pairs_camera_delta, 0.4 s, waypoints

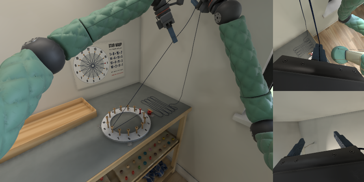R 280 -478 588, -35 -85 38, -24 48 84, 100. L 184 -246 629, 49 79 36, -12 47 -88, 0. Base. Head -6 28. Camera 550, 0 -88 -47

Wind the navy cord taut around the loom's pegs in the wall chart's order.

R: position x=+0 y=-1 z=-1 | L: position x=-49 y=-26 z=+23 rotation rx=+0.2 ry=-2.9 rz=-2.2 grip=-1 | base forward=+0 left=+0 turn_left=+0.0 | head pan=-0.1 tilt=+0.0
